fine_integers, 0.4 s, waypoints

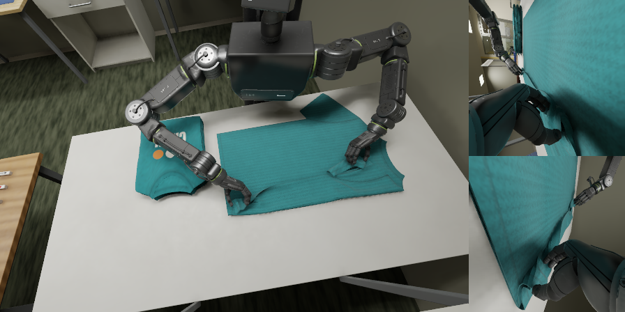R 501 -87 30, 72 18 -67, -29 95 -7, 41, tips 13 13 105, 18 66 105, 3 66 105, -11 67 102, -24 68 92. L 300 365 30, 65 15 -74, -17 98 5, 41, tips 12 -12 104, 17 -66 105, 3 -66 105, -10 -67 102, -24 -69 92. Base. Camera 695 -20 815, -44 -11 -89, -9 99 -8
50091,-8658,2995,-3772,22731,761,4077,1282,1275,10458,1754,6597,10537,330,6627,10524,-1058,6652,10222,-2353,6810,9217,30023,36518,2958,-1839,24078,1451,4128,1211,-1235,10444,1737,-6604,10540,324,-6641,10484,-1042,-6658,10214,-2357,-6857,9186,0,0,0

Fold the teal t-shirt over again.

49522,-8755,4509,-3871,23388,735,4167,1303,1301,10458,1752,6645,10539,334,6662,10521,-1055,6693,10224,-2347,6772,9214,29339,36288,4488,-1850,24588,1444,4175,1224,-1176,10443,1734,-6577,10542,328,-6677,10478,-1039,-6699,10216,-2349,-6888,9182,2,-15,-4
